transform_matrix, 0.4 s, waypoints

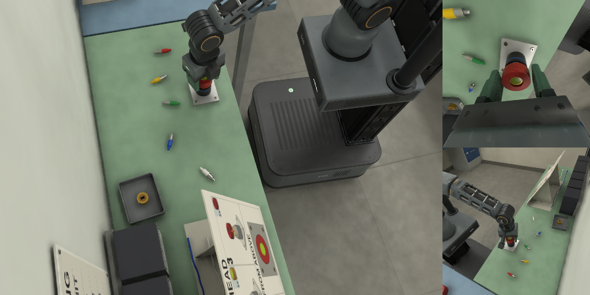R 528 135 72, -1 0 -100, -89 -46 1, 54. Camera 628 717 1009, -11 -37 -92, -99 16 5
matrix: 0.463 -0.887 -0.009 0.528 -0.887 -0.463 0.004 0.135 -0.007 0.006 -1.000 0.072; gripper: 0.054

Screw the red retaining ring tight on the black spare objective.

matrix: 0.525 -0.851 -0.005 0.528 -0.851 -0.525 0.003 0.134 -0.005 0.003 -1.000 0.071; gripper: 0.034
